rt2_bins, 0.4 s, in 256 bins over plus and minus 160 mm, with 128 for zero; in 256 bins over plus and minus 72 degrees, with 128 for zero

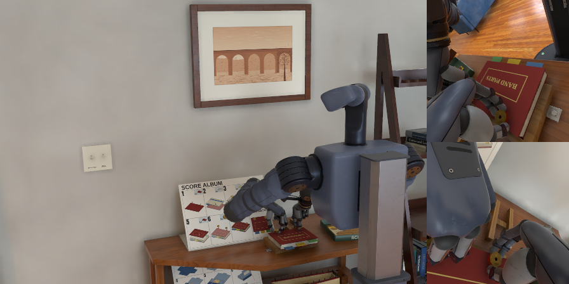R 497 -9 68, 1 0 -100, 98 -20 1, 17, tips 14 30 124, 24 61 126, 6 62 125, -10 43 56, -22 42 51. L 494 100 69, 0 0 -100, 55 83 0, 17, tips 15 -30 124, 24 -62 126, 6 -62 125, -10 -42 56, -22 -42 51. Base. Camera -1315 901 886, 94 -27 -20, -28 -96 -3

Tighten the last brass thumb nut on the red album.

0 128 128 128 128 128 140 196 125 117 130 129 136 130 128 135 130 128 128 128 128 128 128 128 128 127 128 128 139 196 127 141 131 129 119 130 128 121 130 128 129 128 128 128 128 128 128 128
